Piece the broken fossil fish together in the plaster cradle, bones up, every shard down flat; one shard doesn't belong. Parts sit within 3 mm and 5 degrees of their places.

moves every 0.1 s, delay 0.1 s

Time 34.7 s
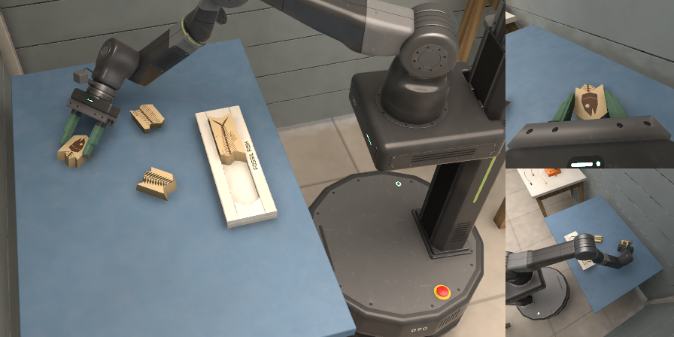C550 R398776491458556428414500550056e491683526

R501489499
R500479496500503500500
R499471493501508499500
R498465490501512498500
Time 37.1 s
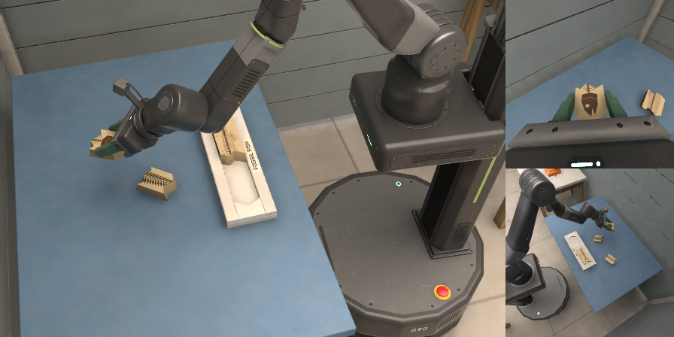C550 R429743467429564530538498593056e524637475

R540508496501518502500
R542510497501518502500
R545511498502518502500
R546511498502518502500
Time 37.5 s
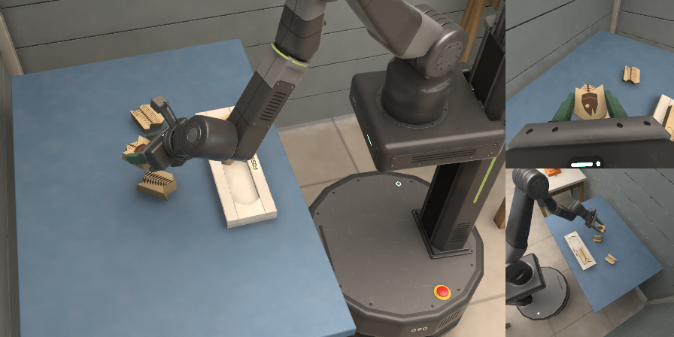C550 R448747465437560549561499579056e530639464

R547511498501519501500
R548512498501519501500
R549513498501519501500
R549514498501519501500
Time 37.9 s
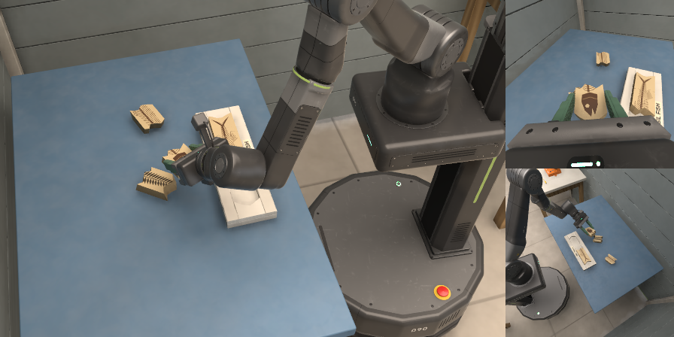C550 R468752464452558566581500559056e536642453

R549514498501518501500
R547516498501518500500
R543517498501517500500
R535518498501514500500
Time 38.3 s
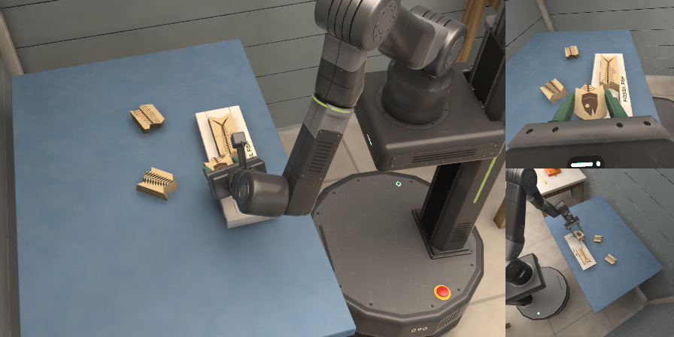C550 R488759462470556578593500536056e541646443

R526518498500511499500
R515515499
R506511501499502500500
R502508501500501500500
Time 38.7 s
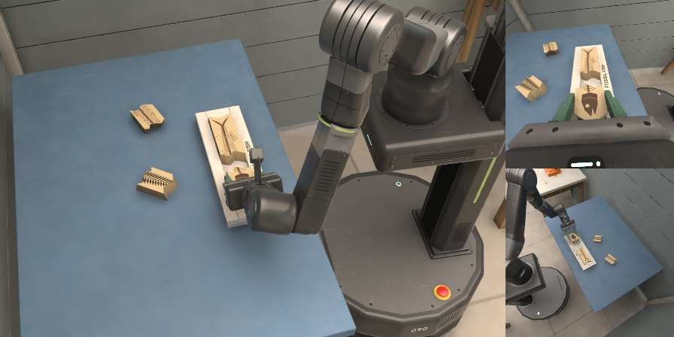C550 R496765462478556580597500526056e541651439

R501506500
R500503500
hold
hold
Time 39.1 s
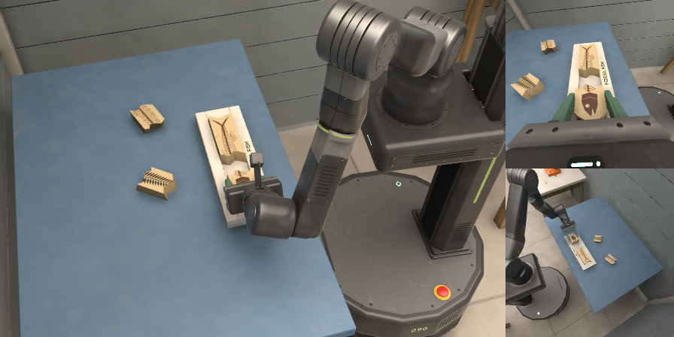C550 R496767462479555581597500525056e540653438

hold
hold
hold
R501499501
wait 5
R500499502
hold
hold
R501498501
hold
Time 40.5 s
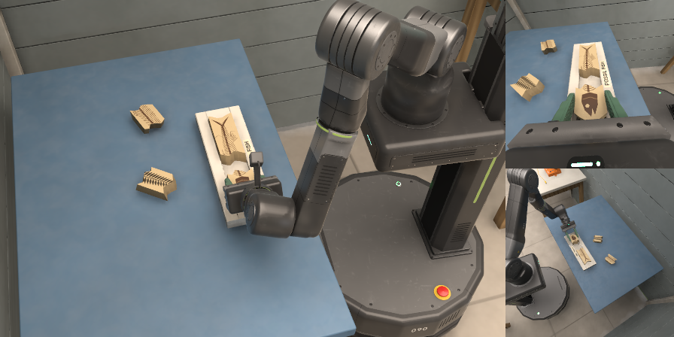C550 R496767462479555581597500525056e540653438

R501499501
R502501501499500500500
R502503501
R501503501
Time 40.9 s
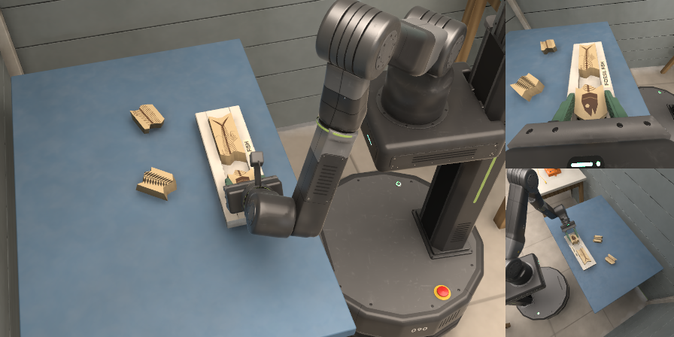C550 R496768462479556580597500525056e540653438

R500504501
R501504500
R501504500
R501503499
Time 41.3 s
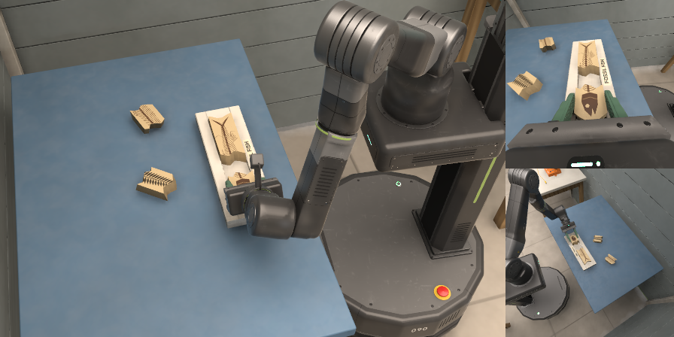C550 R496770462479556580597500525056e540655437

R501503500
R501502500
R501501501
hold
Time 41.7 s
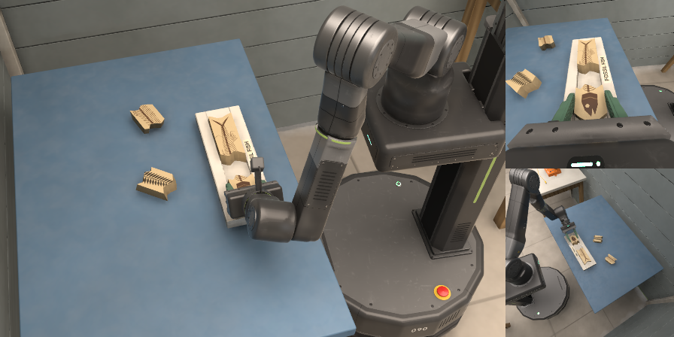C550 R496771461479556580597500526056e539656436

hold
R501500501499500500521
hold
hold
hold
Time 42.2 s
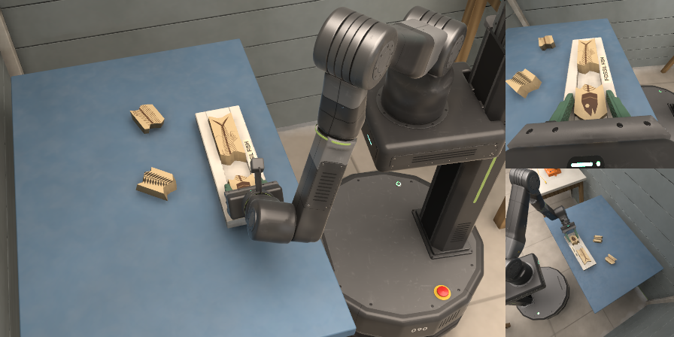C550 R496772461479556580597500526077e539656436

hold
hold
hold
R500495501
R499490501
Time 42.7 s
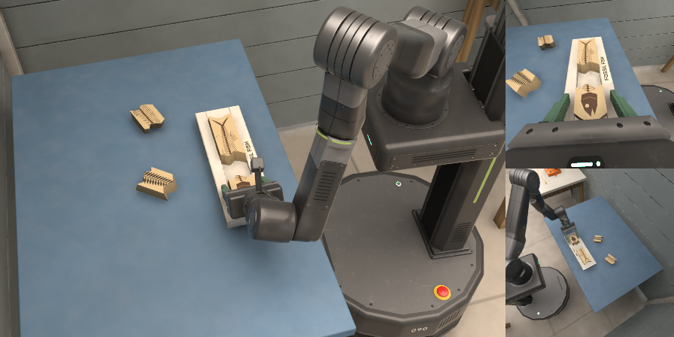C550 R496771461479556580597500526077e540655436

R495483505
R489479511500499500500
R479481520499497500500
R471486528499495500500
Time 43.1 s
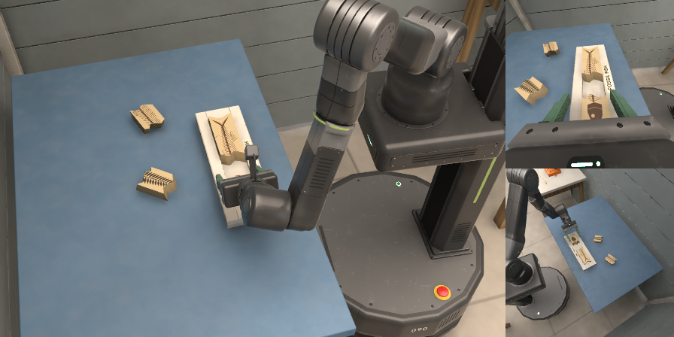C550 R490763466477557579596500528077e538649443

R466491532500495500500
R464496533500495501500
R463498534499494501500
R463499535499494500500
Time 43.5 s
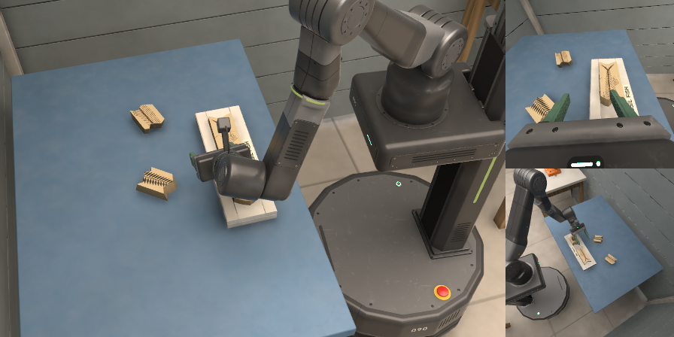C550 R475761480471557577594500535077e528647455

R463499535500494500500
R463500535500494500500
R464500535499493500500
R464500535499493500500
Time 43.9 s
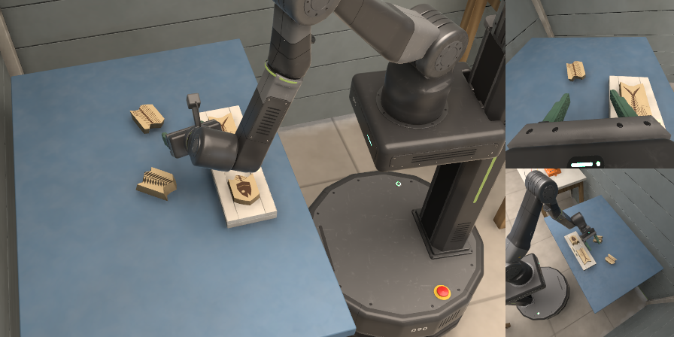C550 R458761496465558574590499543077e518647468

R466501534499494501500
R468504532499494501500
R474508526499495500500
R481512520500496500500
